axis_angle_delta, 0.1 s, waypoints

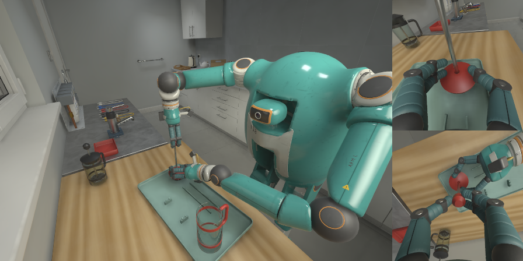R 418 -199 184, 0 0 -100, 22 97 0, 15, tips 0 -16 145, 12 15 146, -12 17 146. L 417 -192 56, 28 -89 -35, -95 -22 -21, 38, tips 0 28 145, 12 -27 147, -12 -28 146. Base. Camera 645 388 546, -44 -78 -45, -86 50 -4

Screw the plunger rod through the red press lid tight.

right position: 0.1 -0.1 -0.1; rotation: 0.27 0.47 0.84 0.1; gripper: 2.2; thumb: 0.0 -0.4 0.0; index: 0.0 0.4 0.0; middle: 0.0 0.4 0.0
left position: 0.1 0.3 -1.2; rotation: 0.85 0.38 0.36 1.6; gripper: 2.4; thumb: 0.0 -0.1 0.0; index: 0.0 0.0 0.0; middle: 0.0 1.0 -0.3
base: 0.0 0.0 0.0
